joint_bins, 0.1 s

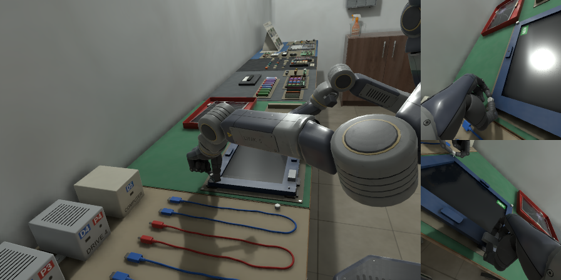R joints 60 -11 -76 120 -19 -80 9, 403 -107 20, 0 -1 -100, 100 0 0, 8, tips 17 31 106, 18 62 108, 6 45 62, -10 43 56, -22 42 51. L joints 40 67 -86 66 82 -50 -25, 611 160 21, 0 0 -100, -71 71 0, 2, tips 18 -34 106, 18 -58 107, 7 -44 67, -10 -41 60, -21 -40 55. Torso joints 552. Base. Camera 357 760 444, 34 -84 -42, -94 -33 -10

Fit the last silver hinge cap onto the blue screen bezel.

126 127 131 128 129 129 126 0 128 128 128 128 128 128 128 128 128 128 128 128 128 128 128 128 128 128 128 128 128 128 0 128 128 128 128 129 128 128 128 128 128 128 127 128 128 128 128 128 128 128
